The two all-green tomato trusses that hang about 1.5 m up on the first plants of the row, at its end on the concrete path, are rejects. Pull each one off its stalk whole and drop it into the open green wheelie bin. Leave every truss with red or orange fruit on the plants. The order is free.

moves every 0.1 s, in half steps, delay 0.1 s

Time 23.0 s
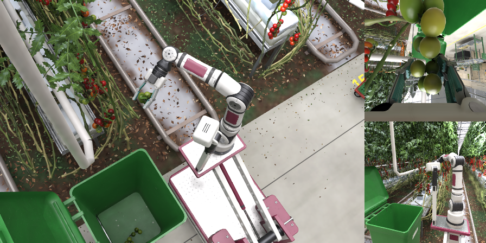C567 R495873423452558433582503443053e601842422

R512572425511484491500
R506574428511486491500
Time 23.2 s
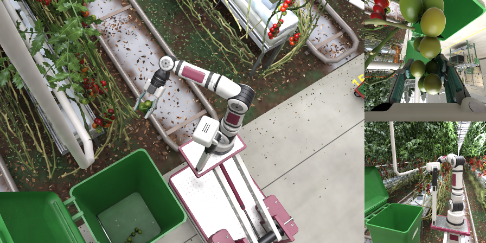C567 R496881415459562433586502449053e602842421

R504574430511488493500
R500576430511488493500
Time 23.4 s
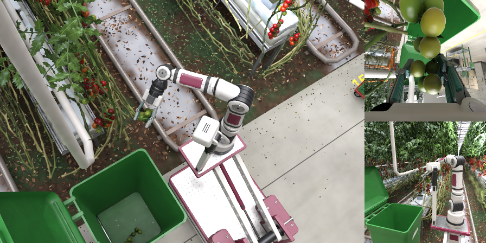C567 R496890407464565434588501453053e601842421

R498576429511490493500
R495578431511490495500
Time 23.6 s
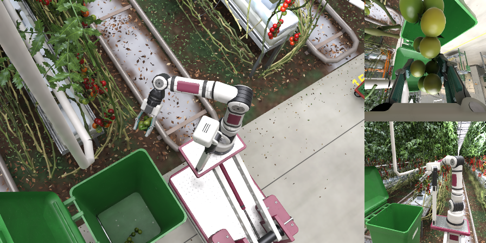C567 R496899399468569435590501457053e600842421

R495578433511490495500
R491576435510492497500
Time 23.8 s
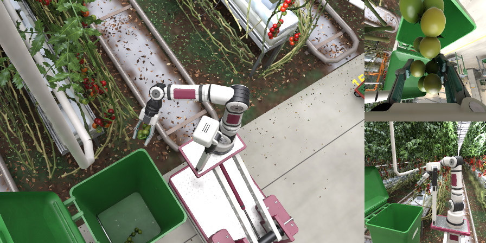C567 R495908392472572436592501461053e596842422

R489576436510494497500
R489578434510494497500
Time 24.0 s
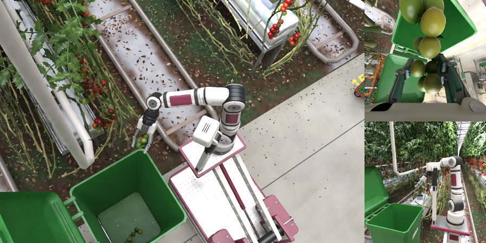C567 R493917385475575438593501463053e592843423

R489576436508494497500
R489578436508492497500
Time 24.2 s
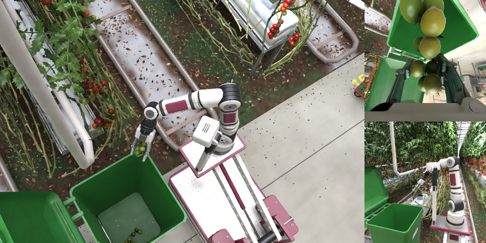C567 R492926378477577440594501466053e586844424

R487580436508492497500e430516494
R487578436508494497500e429520488
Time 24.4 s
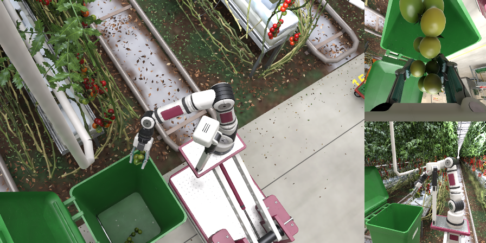C567 R490936371481579442595501469053e578846424

R489576438508496497500
R486580440508496497500
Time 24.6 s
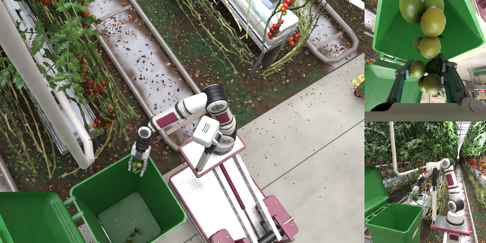C567 R489945364483581444596500471053e570849423

R487580438508494497500
R486580440508496499500
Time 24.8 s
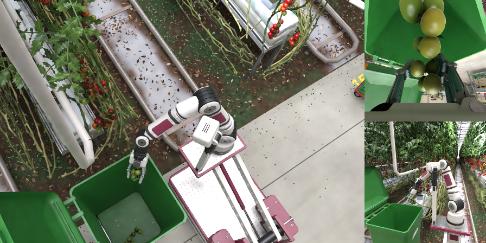C567 R487954357486583446596500474053e561853420

R486580442508498499500
R486580444506498499500
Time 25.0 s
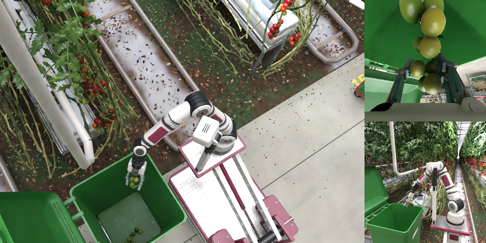C567 R486964350487585448597500475053e553857417

R486582444506498499500
R486586446506498499500
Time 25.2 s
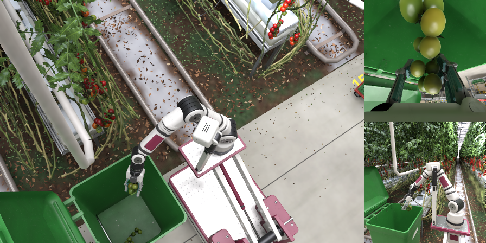C567 R484973344488586450597500476053e545863412

R486586448506500499500
R486586448
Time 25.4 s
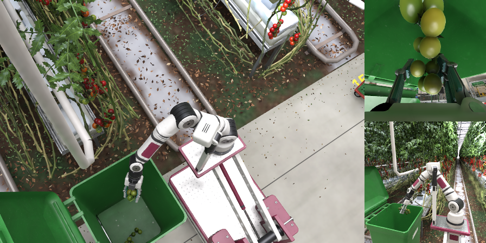C567 R482984338489587452597499477053e539870407

R485580452504502500500e458560443
R488568460504502500500
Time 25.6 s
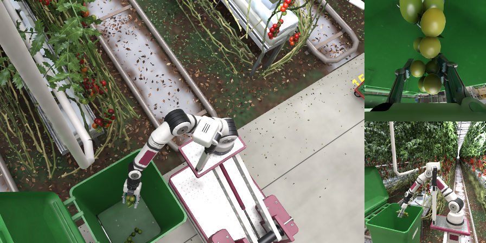C567 R481993332490588453597499477053e534876401

R491546473
R495520487
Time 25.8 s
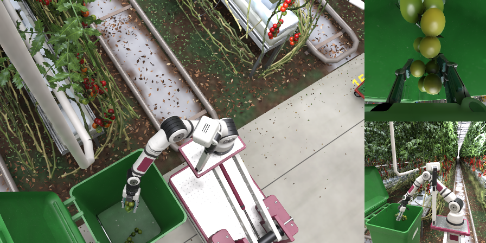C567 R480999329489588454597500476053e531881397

R498502496502500500500
R502496500
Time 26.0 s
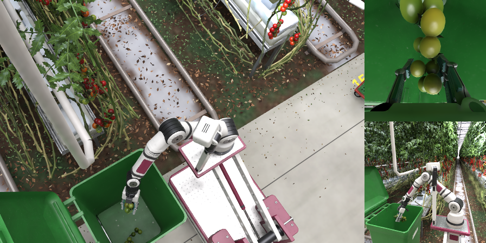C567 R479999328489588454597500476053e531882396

hold
R502496500500500500540
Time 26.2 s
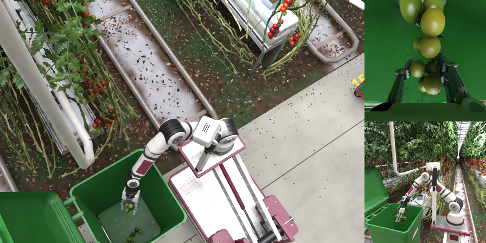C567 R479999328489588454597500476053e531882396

R502494500500500500540
R502494500500500500540
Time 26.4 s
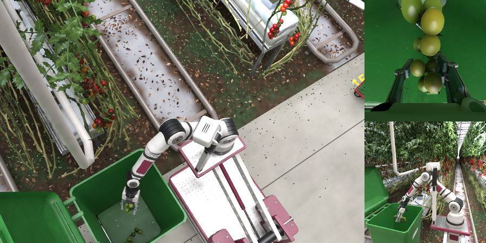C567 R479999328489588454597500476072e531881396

R502496500500500500540
R502498500500500500526
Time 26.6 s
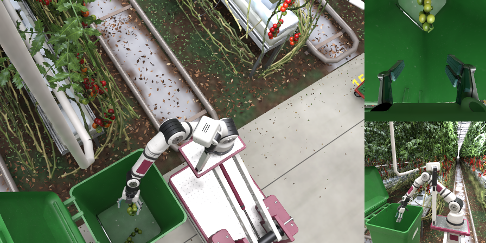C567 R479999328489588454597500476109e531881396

hold
R502492502
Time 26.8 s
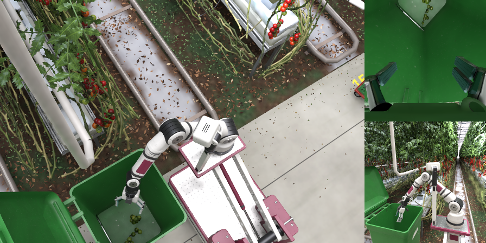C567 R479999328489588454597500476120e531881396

R505474513
R511450527498500502500
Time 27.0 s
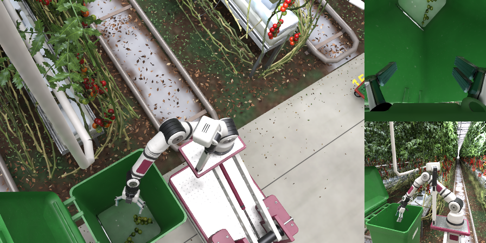C567 R479998330489588454597500476120e532880397

R516428540496500502500
R517414550496500502500
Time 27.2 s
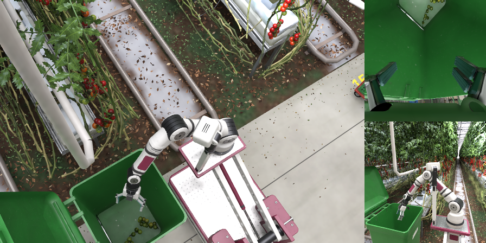C567 R481991334488587453597500476120e535874402

R516408552496500500500
R516408554496500500500
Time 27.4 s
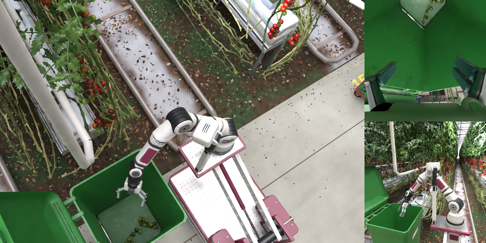C567 R483981340488587451597500476120e541867408

R516408552496500500500e560446541
R517410550496500502500e563450533
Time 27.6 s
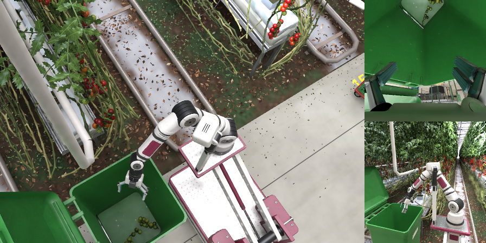C567 R484971346488586450597500476120e547861413

R514428540
R511446529498498500500
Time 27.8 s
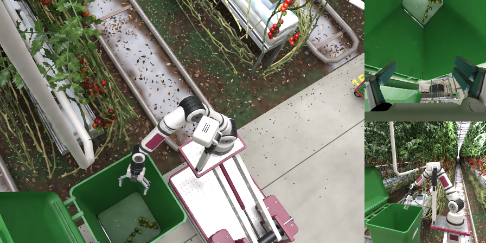C567 R486963350487585449597500476120e554857416

R506472515
R504490504
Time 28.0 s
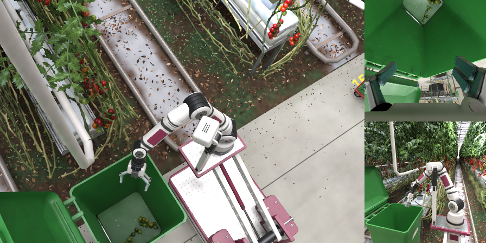C567 R486960352488585449597500476120e556855417

hold
hold
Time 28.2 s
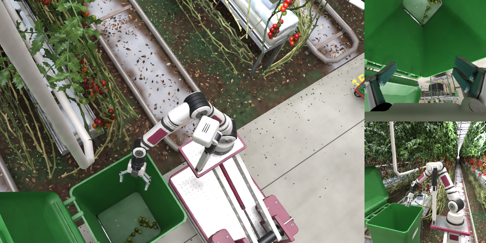C567 R486960352488585449597500477120e556855417

R502496500
hold
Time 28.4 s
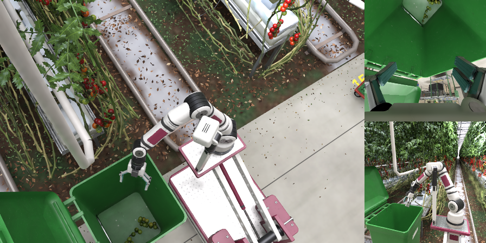C567 R486960352488585449597500477120e556855417

hold
hold
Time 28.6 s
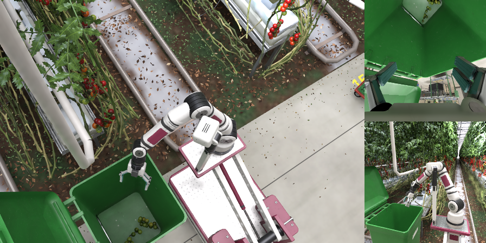C567 R486960352488585449597500477120e556855417

hold
hold
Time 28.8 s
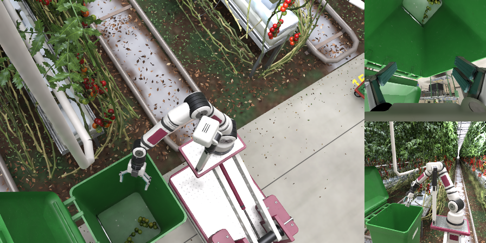C567 R486960352488585449597500477120e556855417

done
